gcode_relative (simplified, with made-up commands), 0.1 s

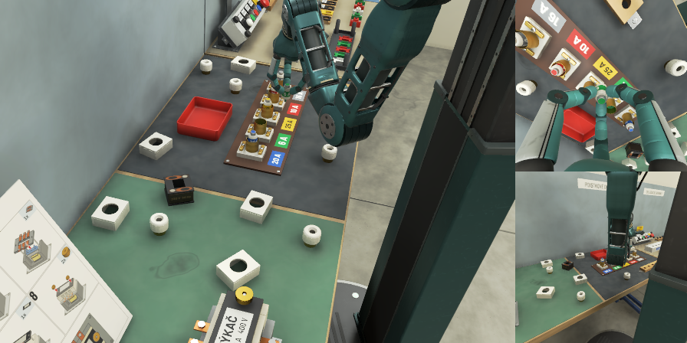R 190 -351 116, 0 -1 -100, 9 100 -1, 16, tips 0 -16 151, 15 8 151, -14 8 152. Base. Camera 423 771 749, -12 -77 -62, -99 10 8

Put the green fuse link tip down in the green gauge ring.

G91 G1 X16.5 Y15.2 Z0.1 A0.0 B0.0 C1.5 S1.8
